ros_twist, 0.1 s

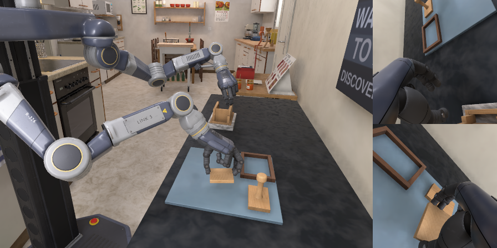R 599 107 73, 11 -5 -99, 95 31 9, 63, tips 15 7 125, 24 85 125, 6 85 125, -10 41 58, -21 40 53. L 487 544 154, 20 19 -96, -54 84 6, 37, tips 15 -21 125, 23 -73 125, 7 -73 126, -10 -40 65, -21 -39 59. Camera 751 -496 477, -38 84 -39, 91 42 2

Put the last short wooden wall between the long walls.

right_twist: {linear: {x: 0.000, y: 0.091, z: 0.040}, angular: {x: -0.30, y: -0.47, z: 0.54}}
right_gripper: {position: 0.048}
right_thumb: {thumb_x: 0.000, thumb_y: 0.000, thumb_z: 0.000}
right_index: {index_x: 0.000, index_y: 0.000, index_z: 0.000}
right_middle: {middle_x: 0.000, middle_y: 0.000, middle_z: 0.000}
right_ring: {ring_x: -0.009, ring_y: 0.008, ring_z: -0.018}
right_little: {little_x: -0.002, little_y: 0.005, little_z: -0.011}
left_twist: {linear: {x: 0.075, y: -0.100, z: 0.049}, angular: {x: 0.12, y: 0.06, z: 0.62}}
left_gripper: {position: 0.037}
left_thumb: {thumb_x: 0.000, thumb_y: 0.000, thumb_z: 0.000}
left_index: {index_x: 0.000, index_y: 0.000, index_z: 0.000}
left_middle: {middle_x: 0.000, middle_y: 0.000, middle_z: 0.000}
left_ring: {ring_x: 0.000, ring_y: 0.000, ring_z: 0.000}
left_little: {little_x: 0.000, little_y: 0.000, little_z: 0.000}
